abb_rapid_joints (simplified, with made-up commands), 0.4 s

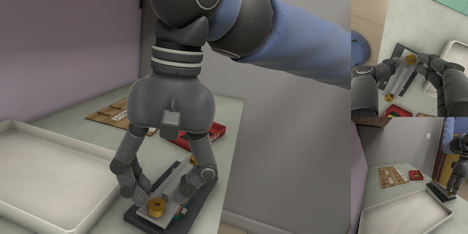R joints 32 -11 -13 71 -12 -103 40, 881 48 88, 1 0 -100, 98 -20 1, 33, tips 0 -28 176, 15 27 178, -15 27 178. Torso joints 931. Base. Camera 919 308 318, -16 -91 -39, -99 13 11
MoveAbsJ [31.6,-11.3,-12.8,70.6,-12.4,-103.3,40.5], v10, fine, tool0;
g_MoveTo 32.6;
Set_thumb [0.0,-28.3,176.4];
Set_index [15.2,26.9,178.1];
Set_middle [-15.2,26.7,177.9];
Set_torso [931.2];
Set_base [0.0,0.0,0.0];

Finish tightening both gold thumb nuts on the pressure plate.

MoveAbsJ [31.8,-12.3,-9.1,70.0,-23.0,-103.7,24.0], v40, fine, tool0;
g_MoveTo 32.8;
Set_thumb [0.0,-27.9,176.1];
Set_index [15.2,27.3,177.7];
Set_middle [-15.2,27.3,178.0];
